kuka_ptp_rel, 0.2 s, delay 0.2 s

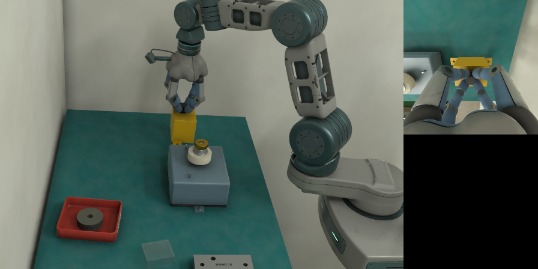R joints 10 32 17 94 0 69 93, 513 -295 130, 0 0 -100, -71 -70 0, 18, tips 0 -17 157, 18 0 157, 0 20 158, -19 0 158. Torso joints 561. Base. Camera 681 956 870, -15 -82 -55, -99 11 11

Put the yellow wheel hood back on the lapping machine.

PTP_REL {A1 -0.88, A2 -1.01, A3 -2.96, A4 -3.38, A5 0.32, A6 6.36, A7 1.56}
GRIP(2.4)
SET_thumb({thumb_x 0.0, thumb_y 1.0, thumb_z -1.0})
SET_index({index_x -2.1, index_y 0.0, index_z -1.1})
SET_middle({middle_x 0.0, middle_y -2.1, middle_z -1.1})
SET_ring({ring_x 2.0, ring_y 0.0, ring_z -1.0})
